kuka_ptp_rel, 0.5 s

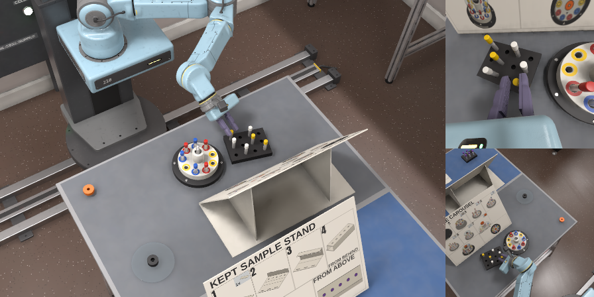R joints -66 89 -89 119 116 84 79, 635 159 64, 78 19 -60, 24 -97 0, 16. Torso joints 485. Camera 1476 -425 1445, -47 32 -82, 52 85 3

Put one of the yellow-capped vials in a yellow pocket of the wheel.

PTP_REL {A1 -0.05, A2 0.64, A3 -0.32, A4 -0.06, A5 0.08, A6 0.37, A7 0.43}
GRIP(0.4)
